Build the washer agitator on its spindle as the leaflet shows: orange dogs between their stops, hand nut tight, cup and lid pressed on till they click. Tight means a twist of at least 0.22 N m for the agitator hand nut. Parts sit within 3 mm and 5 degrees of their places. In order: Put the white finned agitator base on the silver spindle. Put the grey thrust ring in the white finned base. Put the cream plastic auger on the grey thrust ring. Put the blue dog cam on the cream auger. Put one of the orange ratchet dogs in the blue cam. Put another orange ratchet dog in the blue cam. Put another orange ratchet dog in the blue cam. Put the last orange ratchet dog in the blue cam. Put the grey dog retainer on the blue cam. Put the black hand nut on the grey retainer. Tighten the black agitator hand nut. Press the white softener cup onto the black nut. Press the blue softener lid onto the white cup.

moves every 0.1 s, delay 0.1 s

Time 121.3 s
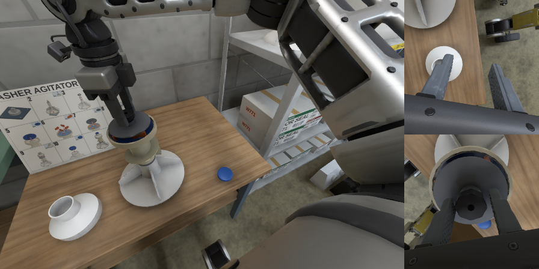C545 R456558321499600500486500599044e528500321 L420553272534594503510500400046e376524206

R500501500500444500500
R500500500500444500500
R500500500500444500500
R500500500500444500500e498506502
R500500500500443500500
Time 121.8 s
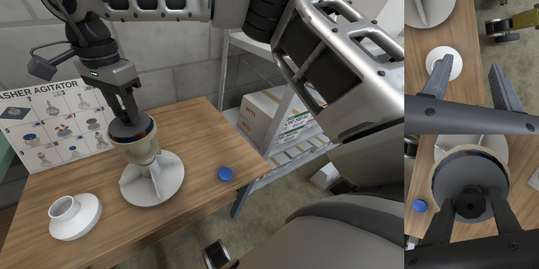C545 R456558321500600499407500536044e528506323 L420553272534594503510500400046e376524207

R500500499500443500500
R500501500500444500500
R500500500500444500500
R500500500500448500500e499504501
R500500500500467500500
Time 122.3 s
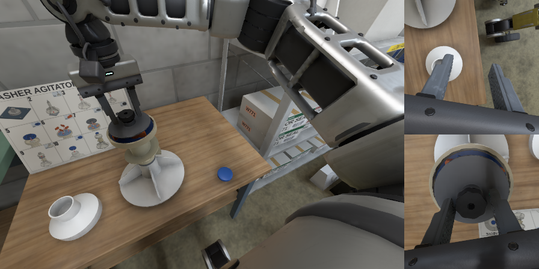C545 R456558321500600500423500437044e527510324 L420553272534594503510500400046e376524207

hold
R500500500500498500500
hold
hold
R500500500500501500460
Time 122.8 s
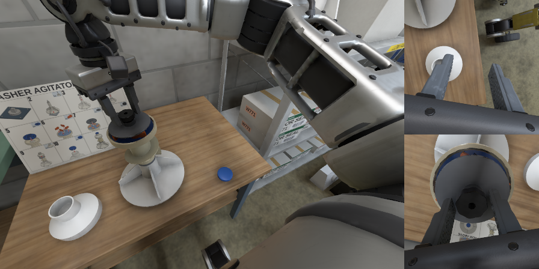C545 R456558321500600500445500417044e527510324 L420553272534594503510500400046e376524207

R500500500500500500460
R500500500500500500465
hold
R500500500500504500500
R500500500500523500500
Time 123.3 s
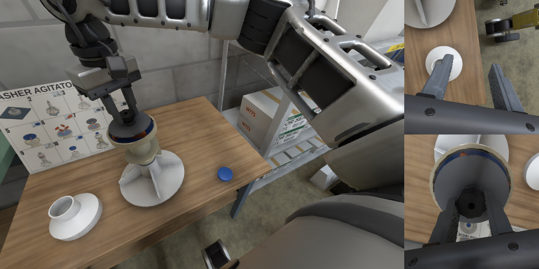C545 R456558321500600500444500417032e527510324 L420553272534594503510500400046e376524207

R500500500500545500500
R500500500500555499500
R500500500500556499500
R500500500500556500500e501490497
R500500500500556500500
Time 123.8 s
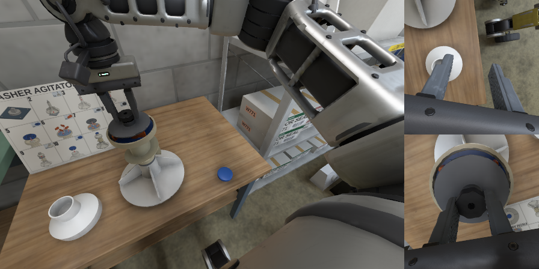C545 R456558321500600500402500479032e527508324 L420553272534594503510500400046e376524207

R500500500500556500500
R499500500500556500500
R499500500500557500500
R499500500500557500500e500489495
R499500500500556500500
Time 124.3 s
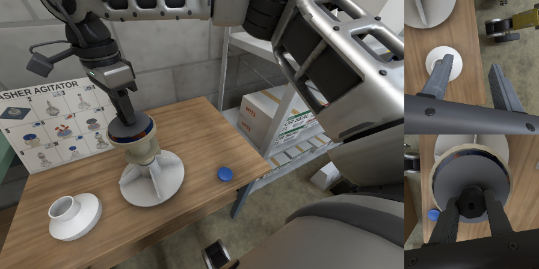C545 R456558321500600500433500574032e528504322 L420553272534594503510500400046e376524207

R499500500500556500500
R500501500500556501500
R500501500500557501500e501488494
R499501500500557500500
R499500500500556500500
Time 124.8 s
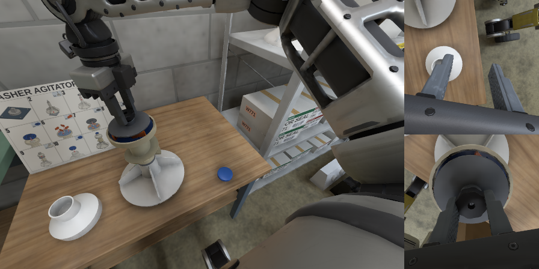C545 R456558321500600500522500598032e528497319 L420553272534594503510500400046e376524207

R499501500500556501500
R500501501500556501500
R499501501500556500500e497486490
R499500501500557500500
R500501500501557500500
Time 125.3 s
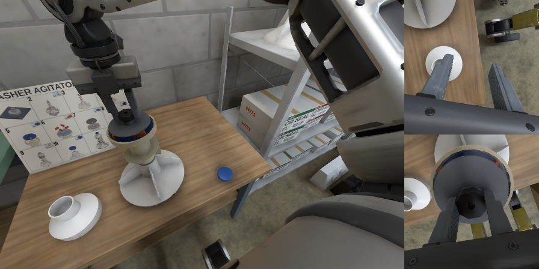C545 R456558321500600500598500519032e526491315 L420553272534594503510500400046e376524207

R500501500501556500500
R500500501501556500500
R500500501500556500500
R500500501500556500500
R500500501501553500500
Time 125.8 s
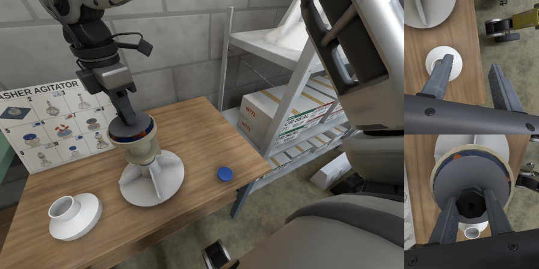C545 R456558321500600500565500424032e524485309 L420553272534594503510500400046e376524207

R500500500501533500500
R500500501500512500500
R500500501
hold
R500500500501499500512
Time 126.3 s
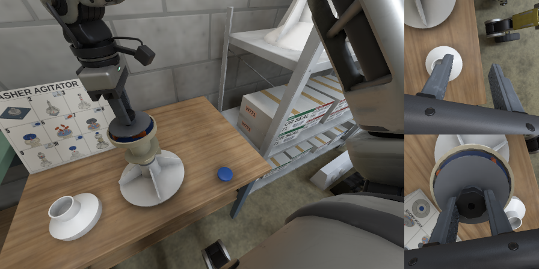C545 R456558321500600500519500402032e522482306 L420553272534594503510500400046e376524207

hold
R500500500500500500500
hold
R500500500500496500500
R500501500500476500500
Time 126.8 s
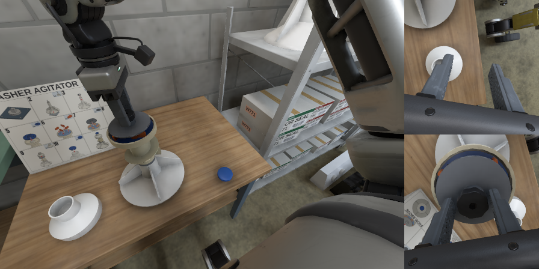C545 R456558321500600500519500402044e522482305 L420553272534594503510500400046e376524207

R500501500500455500500
R500500500500445500500e505509511
R500500500500443500500
R500500499500443500500
R500500500500443500500
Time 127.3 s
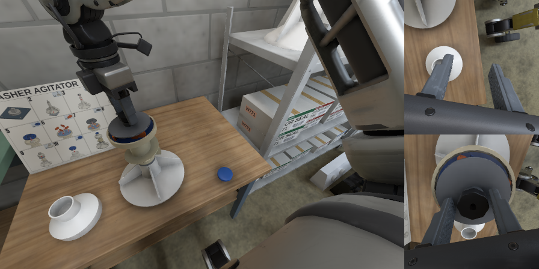C545 R456558321500600501583500444044e525486311 L420553272534594503510500400046e376524207

R500500500500443500500
R500500500500443500500
R500500500500443500500
R500500500500444500500e502510507
R500500500500444500500
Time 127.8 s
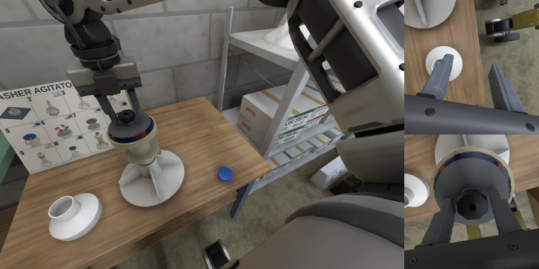C545 R456558321500600500589500546044e527494317 L420553272534594503510500400046e376524206

R500500500500443500500
R500500500500443500500
R500501500500443500500
R500500500500443500500e500509504
R500500500500443500500
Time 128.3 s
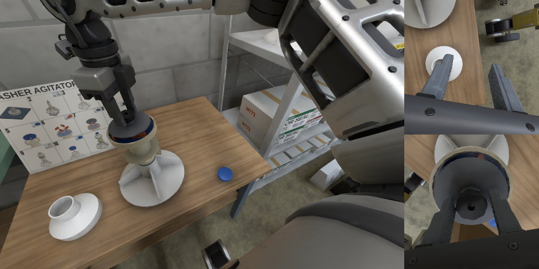C545 R456558321499600500503500600044e528500321 L420553272534594503510500400046e376524207

R500500500500443500500
R500501500499443500500
R500500500499443500500
R500500500500443500500e499506502
R500500500500443500500
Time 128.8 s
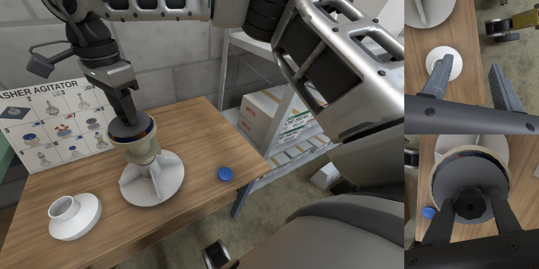C545 R456558321500600499414500551044e528505323 L420552272534594503510500400046e376524207

R500500500500447500500
R500500500500467500500
R500500500500488500500
hold
hold
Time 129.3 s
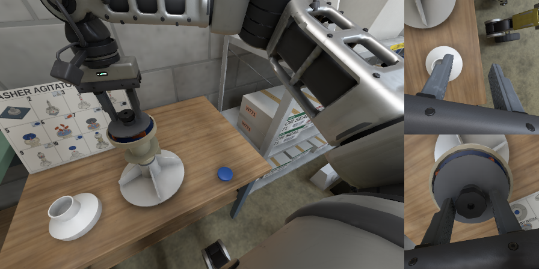C545 R456558321500600499402500480044e527508324 L420552272534594503510500400046e376524207

R500500500500500500460
R500500500500500500460
R500500500500500500460
R500500500500501500490
R500500500500504500490
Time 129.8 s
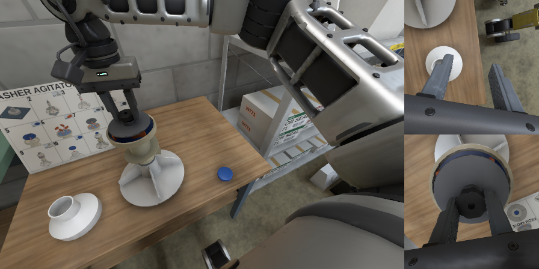C545 R456558321500600499402500480032e527508324 L420552272534594503510500400046e376524207

R500500500500524500490
R499500500500546500500
R499500500500556500500e500488496
R499500500500558500500
R500500500500558500500
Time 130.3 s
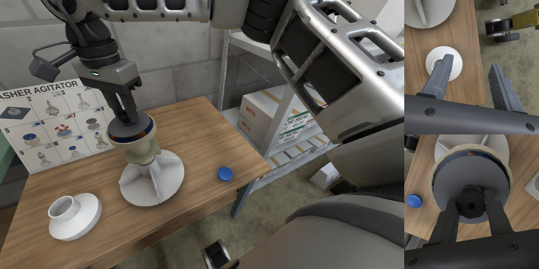C545 R456558321500600499411500546032e528505323 L420553272534594503510500400046e376524207

R500500500500558500500
R500500500500558500500
R499500500500558500500
R499500500500559500500e499488494
R499500500500559500500
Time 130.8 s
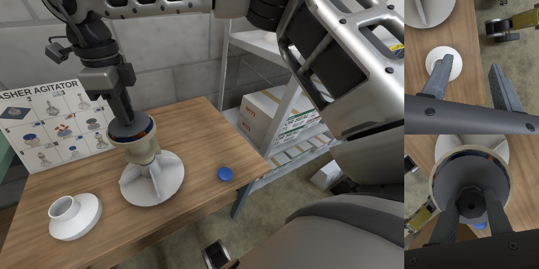C545 R456558321499600500500500600032e528501321 L420553272534594503510500400046e376524207

R500500500500558500500
R500500500500558500500
R500500500500558500500e498486491
R499500500500556500500
R499500500500546500500
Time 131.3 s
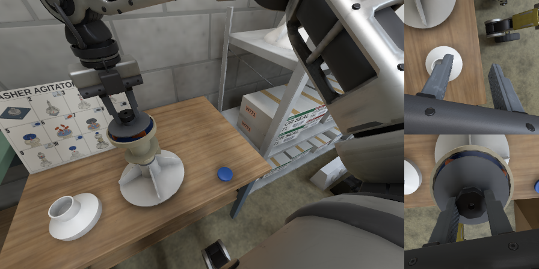C545 R456558321499600500589500546032e527494317 L420553272534594503510500400046e376524207

R500500500500535500500
R500500501500530500500
R500500501500529500500
R499500500500529500500
R500500500500529500500
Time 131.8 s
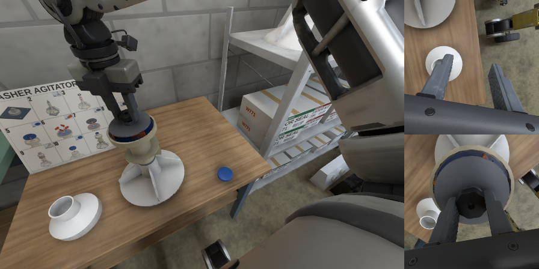C545 R456558321500600501599500490032e526490314 L420553272534594503510500400046e376524207

R500500500500529500500
R500500501500529500500
R500500501500529500500
R500500501500529500500
R500500500500530500500
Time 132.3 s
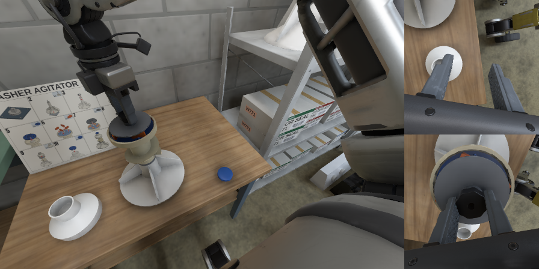C545 R456558321500600501577500436032e525487311 L420553272534594503510500400046e376524207

R500500500500528500500e497492491
R500500500500518500500
hold
R500500501
hold
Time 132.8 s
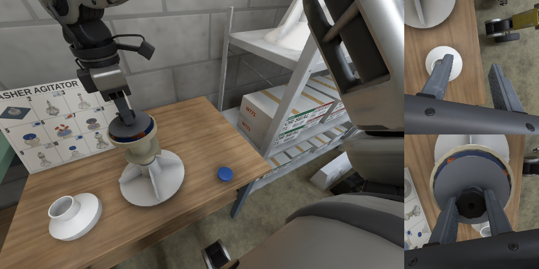C545 R456558321501600500554500416032e524484308 L420553272534594503510500400046e376524207

R500500501500500500500
R500500501500496500500
R500500501500492500500
hold
R500500500500497500500
hold
